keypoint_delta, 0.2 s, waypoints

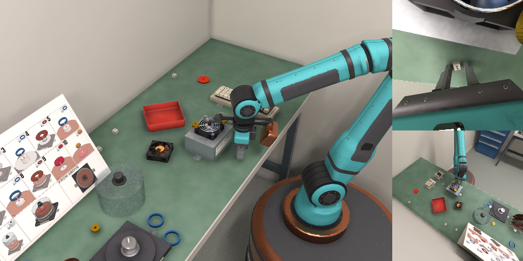R 147 999 1059, 0 100 5, 13 -5 99, 30. Base. Camera 1817, 0 65 76, 100 1 0

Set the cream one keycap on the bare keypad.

R499500500505499518500501480 B500500500
